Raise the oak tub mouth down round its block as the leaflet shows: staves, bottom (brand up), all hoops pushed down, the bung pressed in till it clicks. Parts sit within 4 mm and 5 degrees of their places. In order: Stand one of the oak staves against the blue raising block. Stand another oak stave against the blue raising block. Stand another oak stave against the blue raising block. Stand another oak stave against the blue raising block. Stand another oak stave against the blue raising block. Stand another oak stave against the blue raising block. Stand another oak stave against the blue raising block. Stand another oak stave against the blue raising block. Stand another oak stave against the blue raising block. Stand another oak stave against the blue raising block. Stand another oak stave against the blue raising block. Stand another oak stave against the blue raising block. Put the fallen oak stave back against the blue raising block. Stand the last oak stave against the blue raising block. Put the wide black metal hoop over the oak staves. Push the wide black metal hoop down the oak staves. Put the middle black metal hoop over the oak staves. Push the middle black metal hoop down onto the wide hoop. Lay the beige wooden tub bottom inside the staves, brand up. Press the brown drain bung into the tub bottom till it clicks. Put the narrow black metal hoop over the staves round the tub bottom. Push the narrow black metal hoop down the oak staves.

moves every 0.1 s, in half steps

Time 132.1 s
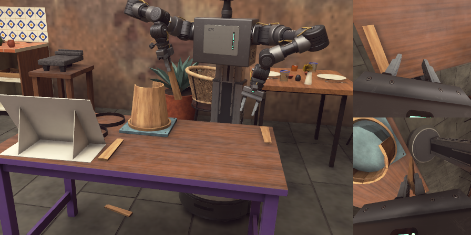C519 R487588691524596513536478591013e438507733 L592636645477597494415483550054e660538634

R381484529487438528500e503438545 L607560479515458471500e531530510
R394512518492448524500e496478525 L595554481512462474500e525534510
R412544508494460519500e492508507 L581546484507466478500e520532510
R443578501498476511500 L553530488503478484500e508520506
R474592499500490506500 L527516493501488491500
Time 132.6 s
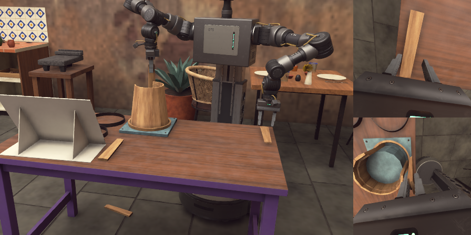C519 R463595695501599511499490599013e436503739 L615649640498600500402498520054e667546637

R492576501
R500544500
R500516500
R501504502
hold
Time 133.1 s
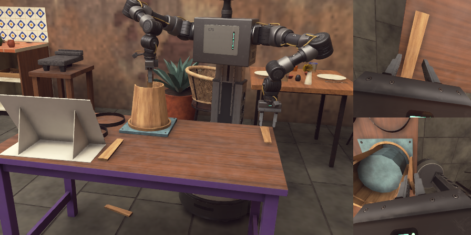C519 R462606695500599511498489599013e435510736 L616649640500600500402500518054e667546637

L500500500
hold
R501500497 L500504500
R500502494 L501508502
R499508485500498500500 L501522502
R500514477 L500536500
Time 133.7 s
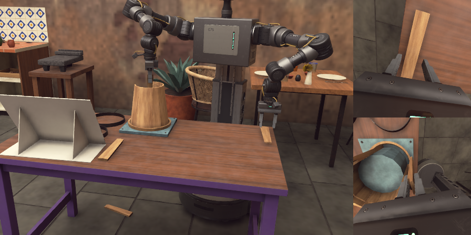C519 R462607694500599511497489599013e436511735 L616652640500600500402500518054e666548637

R501518474 L500546500
R501518472 L500548500499500498500
R500514481500500500500 L500538500
R500516489 L501526502
R501518496 L501512502
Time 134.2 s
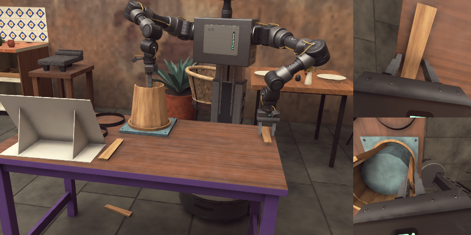C519 R462611688500599511497489599013e438514729 L616662640501600500402501518054e664554636

R501520497
R499518498
R499510498
R499504498
R500504500500500500513 L500500500500500500460
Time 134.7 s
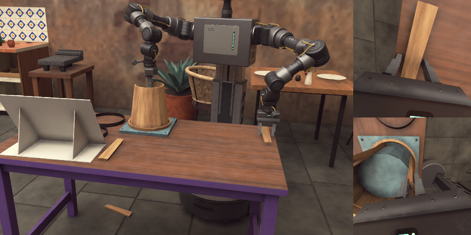C519 R462615688500599512497488599013e438516728 L616663641501600500402501518054e664555636

L499500498500500500460
L499500498500500500460
L500500500500500500460
R500500500 L500500500500500500460
hold
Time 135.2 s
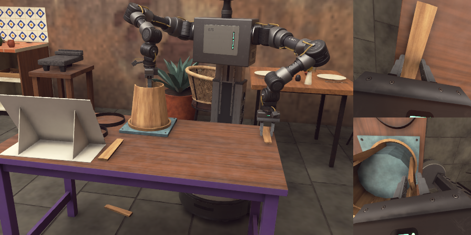C519 R462615687500599512497488599026e438517728 L616663640500600500402501518039e664555637

R500492500 L500498500
R499466498 L500484500
R501430496e511450513 L498464501
R504388492e518424521 L491442503499504503500
R509366490499504498500e525418523 L480430505498510507500
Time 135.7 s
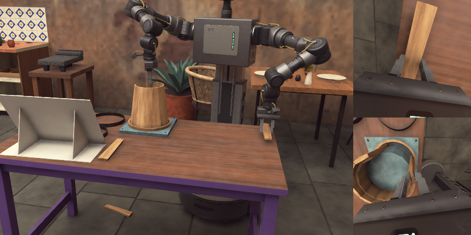C519 R462602686500599512497488599026e440507730 L615656640500600499402500519039e665551637

R530390477502518493500 L453430504496522514500
R552438462505532485500e535468479 L425436505493536522500e497468497
R577476441510548480500e539494454 L402438505488546527500e490474495
R595496428512560474510e534524441 L392440506483550531500e490480495
R609504425518566472500e530546436 L391438509480550533500
